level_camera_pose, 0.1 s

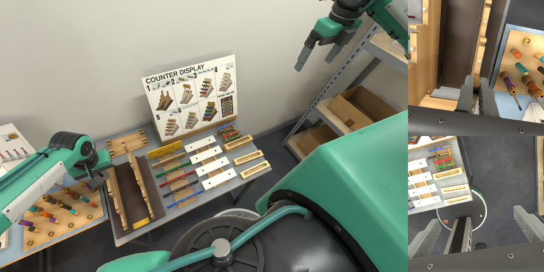R 352 325 493, 0 100 0, 92 0 39, 110. L -322 636 240, 0 100 0, -90 0 -44, 9. Base. Camera 1580, 4 83 55, 100 -5 0
R588581373500600500592500539110 L420659310500600500410500456009 B500500500

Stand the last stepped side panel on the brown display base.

L419659310500600500410500456023
